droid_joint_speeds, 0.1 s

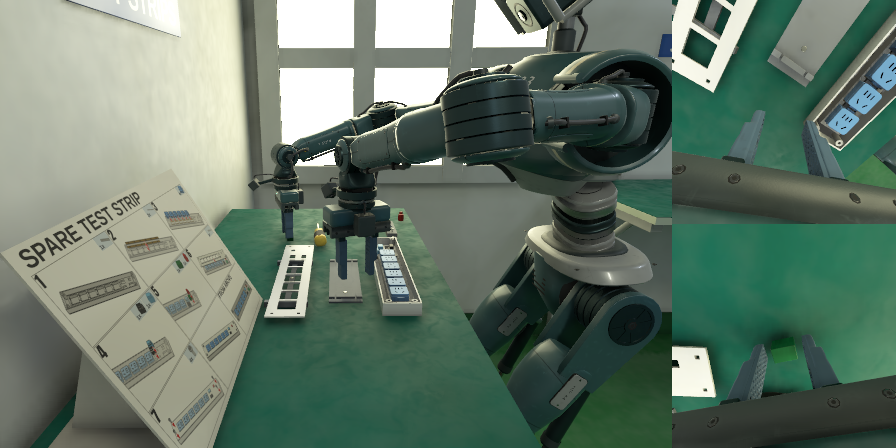R joints 81 30 -99 56 -89 74 10, 592 -261 26, 0 0 -100, 28 -96 0, 40. L joints 93 41 -106 109 -93 76 0, 420 151 87, 0 0 -100, -93 -36 1, 43. Torso joints 388. Base. Camera 453 887 402, 0 -96 -30, -100 0 0

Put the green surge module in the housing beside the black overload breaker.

[-0.01, -0.01, 0.00, -0.02, 0.00, 0.00, -0.01, 1.00, 0.00, 0.00, 0.00, 0.00, 0.00, 0.00, 0.00, 0.61, -0.001, 0.000, 0.000, 0.00]
